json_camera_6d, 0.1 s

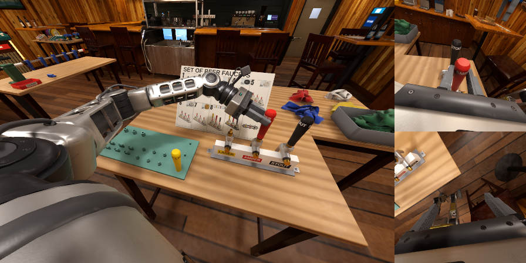R 423 84 122, 0 74 67, 82 38 -42, 110. L 214 -41 408, 83 55 -11, -47 59 -66, 29. Base. Head 34 42. Camera 455, 0 -74 -67
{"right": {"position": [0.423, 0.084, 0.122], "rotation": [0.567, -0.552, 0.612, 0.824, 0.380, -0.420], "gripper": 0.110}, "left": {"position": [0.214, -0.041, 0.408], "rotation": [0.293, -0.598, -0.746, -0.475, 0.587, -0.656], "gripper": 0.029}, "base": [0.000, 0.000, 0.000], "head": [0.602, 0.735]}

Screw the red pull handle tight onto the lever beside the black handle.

{"right": {"position": [0.423, 0.084, 0.123], "rotation": [0.567, -0.552, 0.612, 0.824, 0.380, -0.420], "gripper": 0.110}, "left": {"position": [0.214, -0.040, 0.409], "rotation": [0.288, -0.587, -0.756, -0.502, 0.580, -0.642], "gripper": 0.000}, "base": [0.000, 0.000, 0.000], "head": [0.600, 0.733]}
